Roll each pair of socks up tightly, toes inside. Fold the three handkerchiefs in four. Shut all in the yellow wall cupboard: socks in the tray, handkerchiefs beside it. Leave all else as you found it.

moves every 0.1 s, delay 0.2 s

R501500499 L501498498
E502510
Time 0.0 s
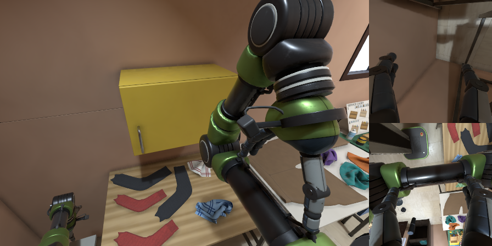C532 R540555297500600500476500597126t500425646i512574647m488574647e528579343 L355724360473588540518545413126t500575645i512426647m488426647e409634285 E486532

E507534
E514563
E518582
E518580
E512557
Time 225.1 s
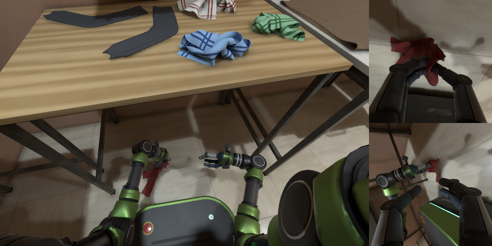C554 R526692332420557518556582487034t500474645i512525647m488525647e548658242 L468728342501600500597499524000t500508643i512491645m488491645e446658253 E491554

hold
L498495499500499500500
L493488496500497500500m500509496
L489480494500495500500
L486474491500493500500
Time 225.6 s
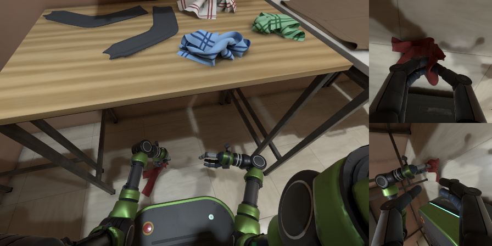C554 R526692332420557518556582487034t500474645i512525647m488525647e548658242 L468728342500600500597500524000t500508643i512491645m488491645e446658253 E491554

L484471491500492500500
L483469490500492500500
L483467489500492500500
L482466488500491500500
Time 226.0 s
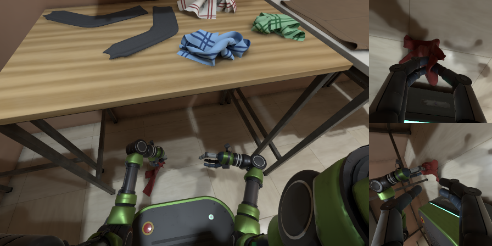C554 R526692332420557518556582488034t500474645i512525647m488525647e548658242 L463719340501600500595499532000t500508643i512491645m488491645e445658248 E491554

L482465488500491501500
L482464488499491501500
L483463487499491501500i500508497m500510496
L483463487500490500500
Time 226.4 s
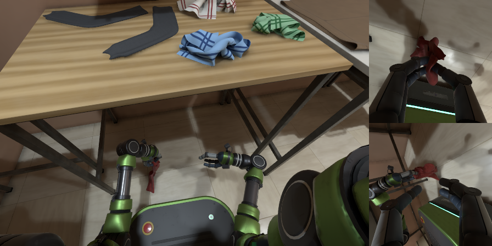C554 R526692332420557518556582488034t500474645i512525647m488525647e548658242 L457708336500600501591499541000t500508643i512492645m488491645e445659243 E491554

L484464487500490500500
L485465487500490500500
L485466488500491500500
L486467488500491500500i500508497
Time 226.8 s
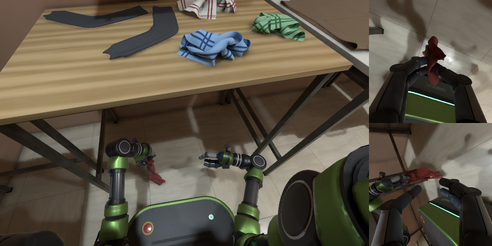C554 R526692332420557518556582488034t500474645i512525647m488525647e548658242 L452696332500600501586499551000t500508643i512492645m488491645e445659239 E491554

L487469488499491500500
L489471489499492500500t500489495
L491477491499494500500
hold
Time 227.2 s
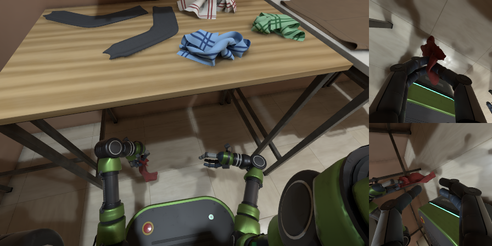C554 R526692332420557518556582487034t500474645i512525647m488525647e548658242 L447685328501600500580499560000t500508643i512492645m488492645e445659237 E491554

L498494497500498500500
hold
hold
hold
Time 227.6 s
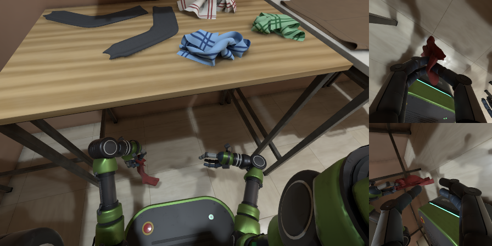C554 R526692332420557518556582487034t500474645i512525647m488525647e548658242 L446681326501600500578499563000t500508643i512492645m488491645e445659237 E491554

hold
hold
hold
hold
